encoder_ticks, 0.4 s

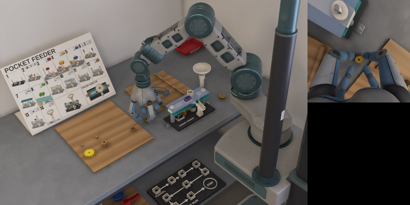R joints 14 -54 31 105 0 44 -35, 519 217 37, 0 0 -100, 24 97 0, 41, tips 0 -30 157, 29 0 157, 0 30 157, -30 0 157. Torso joints 564. Base. Camera -590 934 1148, 65 -44 -62, -61 -79 -8
2205,1428,2406,3239,2046,2545,1646,41,0,-30,157,29,0,157,0,30,157,-30,0,157,564,0,0,2048

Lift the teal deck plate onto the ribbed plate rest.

2219,1432,2259,3269,2047,2667,1733,102,0,-60,157,61,0,157,0,60,157,-60,0,157,564,0,0,2048
